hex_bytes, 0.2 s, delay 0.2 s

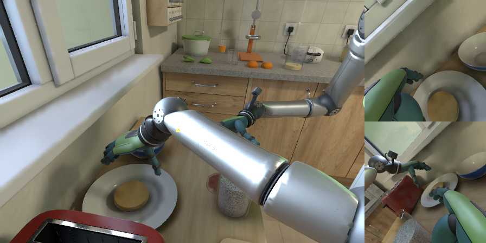R 162 378 527, -8 20 -98, -100 1 8, 96, tips 15 -28 114, 22 121 115, 4 121 116, -12 122 111, -28 118 91. L -119 383 430, -5 100 6, 93 7 -36, 96, tips 15 20 119, 21 -112 121, 4 -114 121, -13 -114 117, -28 -112 97. Camera 522, 1 50 87, 100 -2 0

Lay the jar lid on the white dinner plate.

done
